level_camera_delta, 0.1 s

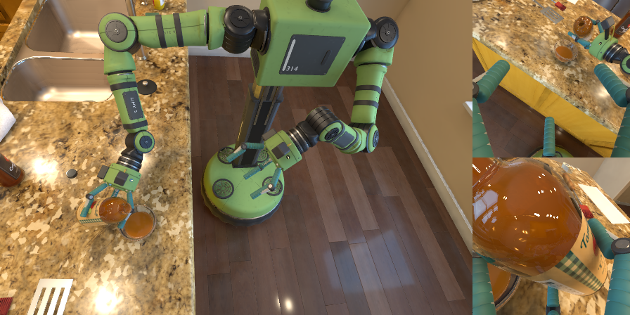R -259 688 193, -29 26 -92, -62 -79 -3, 90. L 84 542 265, -77 48 -43, -64 -62 46, 102. Camera 1704, 11 85 51, 99 -13 0

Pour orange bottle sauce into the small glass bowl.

R501496501499500495490 L501500501
